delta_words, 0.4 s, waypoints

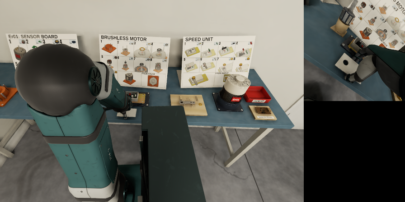R -136 626 488, -3 100 1, 5 -1 100, 54, tips 15 12 124, 24 80 126, 7 81 126. Base. Head -92 48. Camera 641, 0 74 67, 100 0 0

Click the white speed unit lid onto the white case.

R down 1 near 1 tipaway 0 close 19t503538491i498482497m499483495 B500500500 E501500
